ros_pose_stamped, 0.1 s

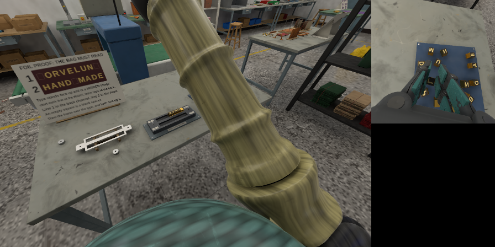R 838 -457 91, -2 -50 -86, -100 3 0, 19. Base. Camera 127 -30 542, 65 -25 -72, -36 -93 0
pose: {position: {x: 0.8381, y: -0.4573, z: 0.0913}, orientation: {x: 0.671, y: -0.694, z: 0.181, w: 0.187}}
gripper: {position: 0.0191}
base: {forward: 0.0000, left: 0.0000, turn_left: 0.000}

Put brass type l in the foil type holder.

pose: {position: {x: 0.8285, y: -0.4325, z: 0.1049}, orientation: {x: 0.753, y: -0.604, z: 0.203, w: 0.162}}
gripper: {position: 0.0003}
base: {forward: 0.0001, left: 0.0000, turn_left: 0.000}
